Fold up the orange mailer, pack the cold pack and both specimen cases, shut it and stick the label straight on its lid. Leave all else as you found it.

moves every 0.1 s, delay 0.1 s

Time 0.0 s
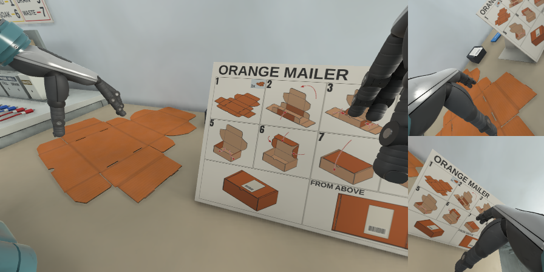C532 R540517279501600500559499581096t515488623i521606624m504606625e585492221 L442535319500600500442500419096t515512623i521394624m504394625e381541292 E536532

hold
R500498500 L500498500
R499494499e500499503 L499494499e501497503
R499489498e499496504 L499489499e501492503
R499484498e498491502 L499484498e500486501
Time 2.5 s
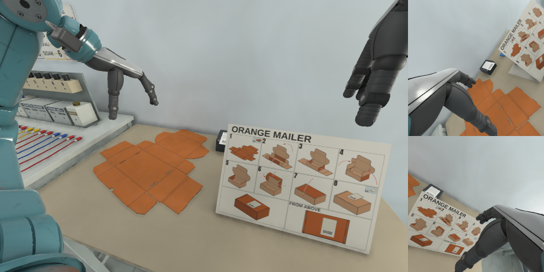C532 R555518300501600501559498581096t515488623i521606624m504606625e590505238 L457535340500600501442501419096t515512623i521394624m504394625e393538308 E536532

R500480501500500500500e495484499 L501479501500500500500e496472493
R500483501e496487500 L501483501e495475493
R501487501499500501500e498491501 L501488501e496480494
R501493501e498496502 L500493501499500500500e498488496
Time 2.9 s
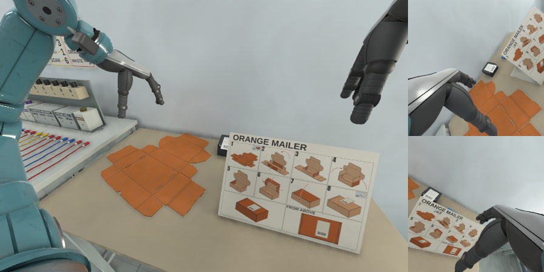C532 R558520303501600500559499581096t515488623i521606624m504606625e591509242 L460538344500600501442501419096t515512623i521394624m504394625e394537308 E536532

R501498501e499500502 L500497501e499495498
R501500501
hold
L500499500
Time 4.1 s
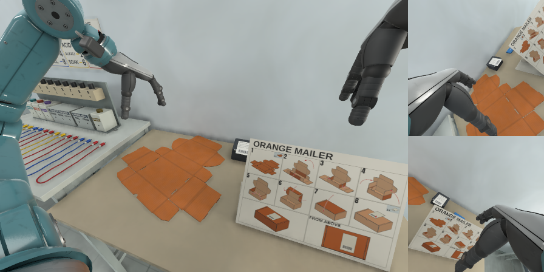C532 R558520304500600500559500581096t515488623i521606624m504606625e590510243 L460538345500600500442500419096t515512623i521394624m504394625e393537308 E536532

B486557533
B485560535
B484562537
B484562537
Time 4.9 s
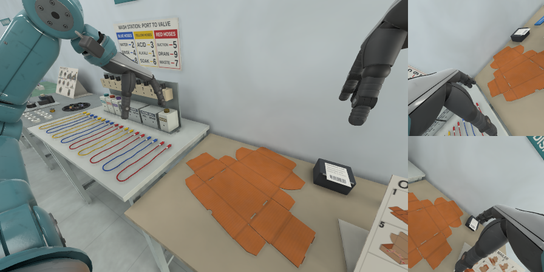C532 R559520304501600500559500581096t515488623i521606624m504606625e591510242 L460538345500600500442500419096t515512623i521394624m504394625e394537308 E536532

B491537522
B493528516
B496517510
B498507504
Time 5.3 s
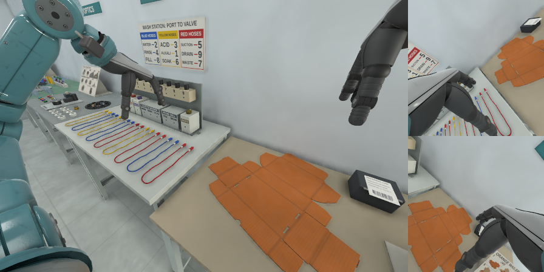C532 R559520304501600500559500581096t515488623i521606624m504606625e591510242 L460538345501600500442500419096t515512623i521394624m504394625e394537308 E536532

hold
hold
hold
hold
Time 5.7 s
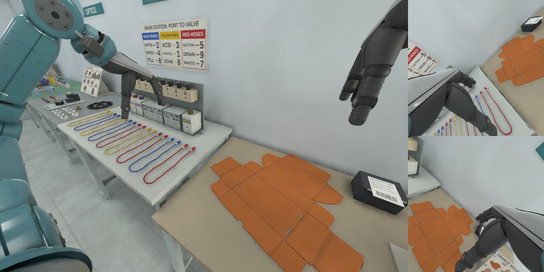C532 R559520304500600500559500581096t515488623i521606624m504606625e591510243 L460538345500600500442500419096t515512623i521394624m504394625e393537308 E536532

hold
hold
E499501
E484512
E455532
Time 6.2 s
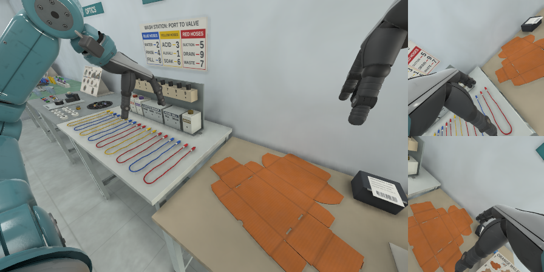C533 R557520305500600500557500582096t515488623i521606624m504606625e590510244 L458538344500600500443500418096t515512623i521394624m504394625e392536307 E535533

E423554
E400571
E395575
E409565
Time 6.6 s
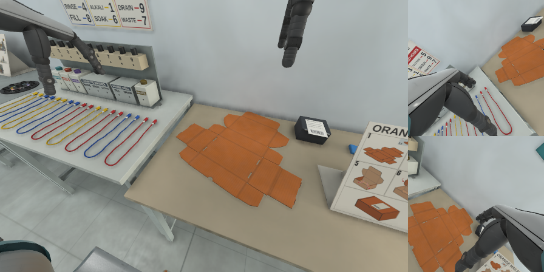C549 R524514322500600500523500597096t515488623i521606624m504606625e578504278 L418532322500600500477500403096t515512623i521394624m504394625e370530263 E513548

E439543
hold
hold
hold
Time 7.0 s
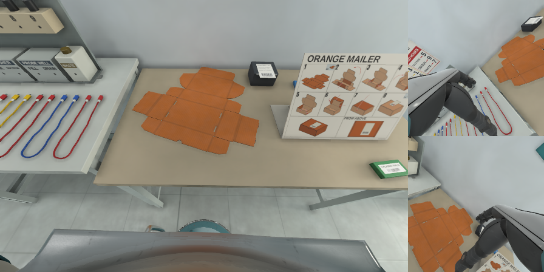C557 R505511327500600500503500600096t515488623i521606624m504606625e566501295 L401529305500600500498500400096t515512623i521394624m504394625e366528238 E501557

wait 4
L499500500
L497501501500499499500
L494503503500499497500
L491505506500498495500
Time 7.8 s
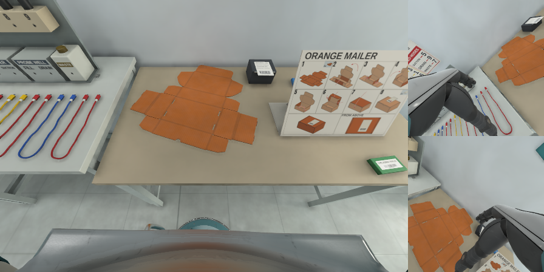C557 R504511327500600500502500600096t515488623i521606624m504606625e566501295 L399529305501600500499500400096t515512623i521394624m504394625e366529237 E501557

L487507508501497494500
L484509510501497492500
L482512511501497491500
Re500500500 L480516514501496490500e500521501
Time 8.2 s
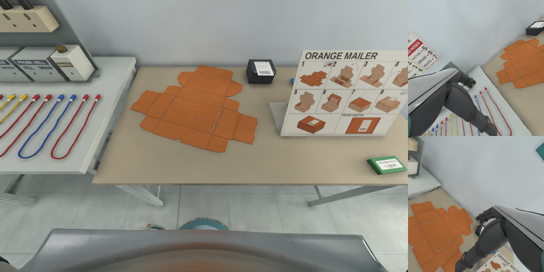C557 R504511327500600500502500600096t515488623i521606624m504606625e566501295 L394532309512599501503501400096t515512623i521394624m504394625e365534236 E501557

L480520517501496489500e501525505
L481524521501497488500e502526508
L483530523500497488500e503526509
L487534527500498488500e505528513
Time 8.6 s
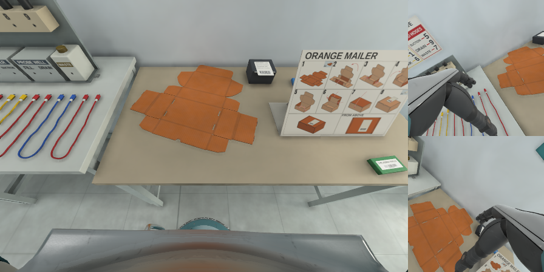C557 R504511327500600500502500600096t515488623i521606624m504606625e566501295 L386541317529596503508500400096t515512623i521394624m504394625e366545239 E501557

L492538531500499488500e508531519
L499541534499500489500e510529523
L507543538499502490500e512526526
L516543541499503492500e515523530
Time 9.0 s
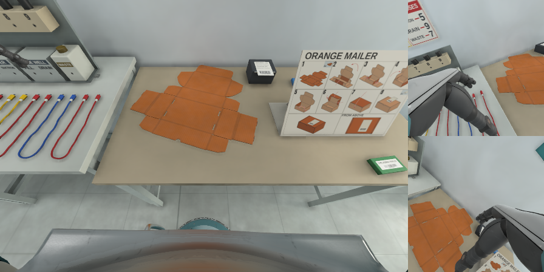C557 R504511327500600500502500600096t515488623i521606624m504606625e566501295 L385558331545589501508497400096t515512623i521394624m504394625e370557248 E501557

L524542542499505494500e517519533
L531540543499506497500e519514535
L538537543499507499500e521510537
L543532542499508502500e523505538
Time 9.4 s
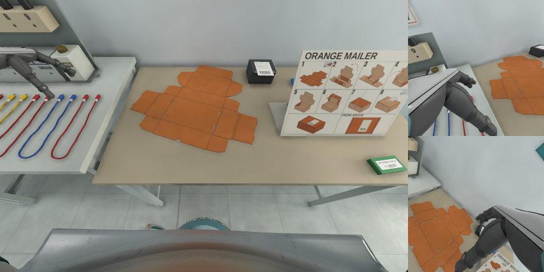C557 R504511327500600500502500600096t515488623i521606624m504606625e566501295 L396576349552585495499495400096t515512623i521394624m504394625e379563264 E501557

L545527540500509505500e524500538
L545521538501509507500e525494537
L543516535502509509500e525490534
L540511531503509511500e525487531
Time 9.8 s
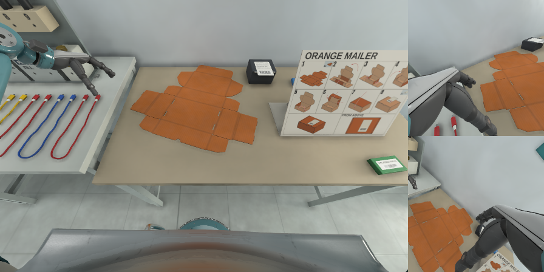C557 R504511327500600500502500600096t515488623i521606624m504606625e566501295 L415586365544589487486493401096t515512623i521394624m504394625e390561280 E501557

L535507528503508512500e524485528
L530503526504508513500e523483525
L525499523505507514500e521482522
L520495521505506514500e520481518
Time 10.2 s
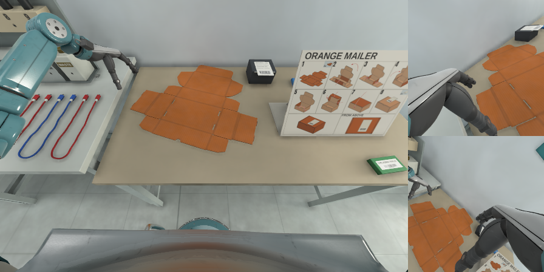C557 R504511327500600500502500600096t515488623i521606624m504606625e566501295 L429589377525596487474494404096t515512623i521394624m504394625e400554292 E501557

L515493518505505513500e518482515
L511493515505504511500e515484513
L508492513504503510500e513486509
L505492511503503508500e512489507
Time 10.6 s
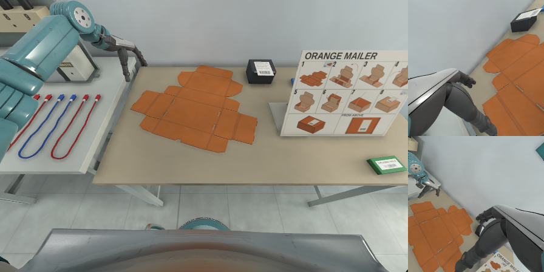C557 R504511327500600500502500600096t515488623i521606624m504606625e566501295 L434587385507600493469495405096t515512623i521394624m504394625e407547297 E501557

L504494508503502506500e508492505
L502497504502501504500e503495502
L501498501
hold
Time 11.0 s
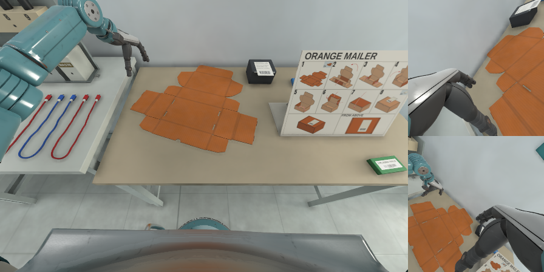C557 R504511327500600500502500600096t515488623i521606624m504606625e566501295 L436584388498600496466496406096t515512623i521394624m504394625e410544299 E501557

hold
R508519504500502500500e517504500 L500518500
R516539508500504500500e531506499 L500535500
R521547510499504500500e535506497 L500544501
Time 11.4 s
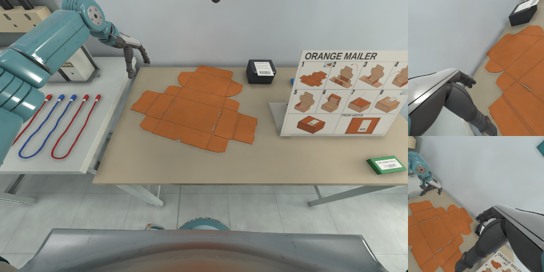C557 R508519329501600501505499600096t515488623i521606624m504606625e572502295 L436592388498600496466496406096t515512623i521394624m504394625e410548299 E501557

R521546510499504501500e532504495 L500543501
R520546509499504501500e526510498 L500542499
R520546509499504500500e523520502 L500539499
R520547510499504500500e520523503 L500525500
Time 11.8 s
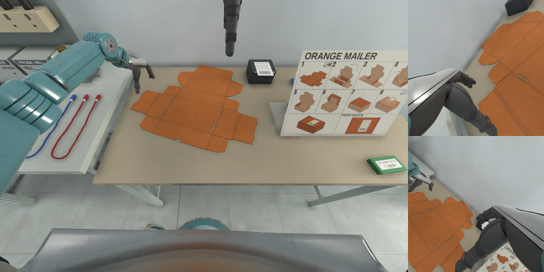C557 R517539333500600499511501599096t515488623i521606624m504606625e584507294 L436609388498600496466495406096t515512623i521394624m504394625e412555298 E501557

R520547510499505500500 L500509501
R520546509499505500500
R519546509499504500500
R520546510500504500500
